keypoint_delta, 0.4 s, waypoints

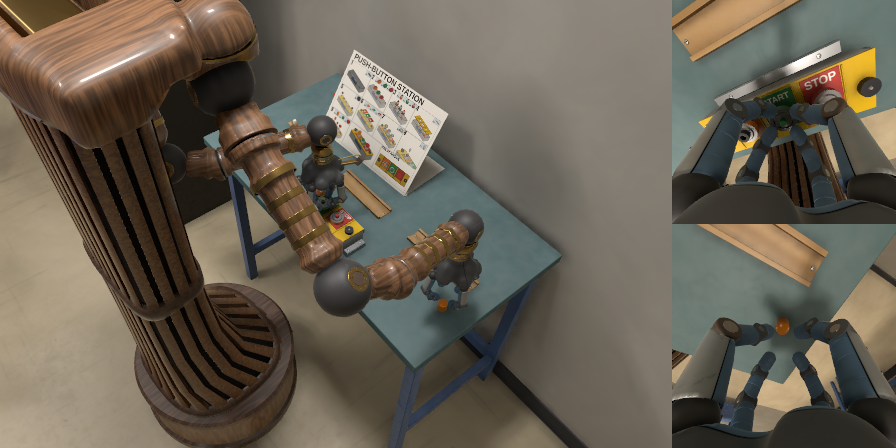R 310 1370 861, 0 100 0, 32 0 -95, 46, tips 0 -33 179, 33 0 179, 0 33 179, -32 0 179. L -27 1372 1186, 1 100 0, 86 0 -51, 33, tips 0 25 178, 27 -1 178, 0 -28 178, -26 1 178. Base. Camera 1458, 1 78 62, 100 -1 0

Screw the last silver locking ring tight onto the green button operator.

R500500500499500505502500496t500500500i500500500m500500500r500500500 L501501502458500497538500498t500496498i492501496m500509496r506499496
